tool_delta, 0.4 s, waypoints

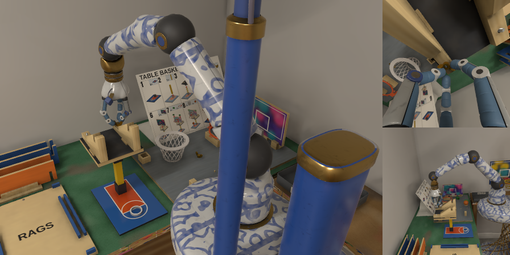R -243 629 1066, 0 100 0, -84 0 54, 15, tips 0 -10 144, 25 3 147, -10 6 145. Base. Camera 1657, 1 53 85, 100 -1 0

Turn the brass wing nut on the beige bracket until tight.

R501501489500500486508t500490502i494504499m493504501 B500500500
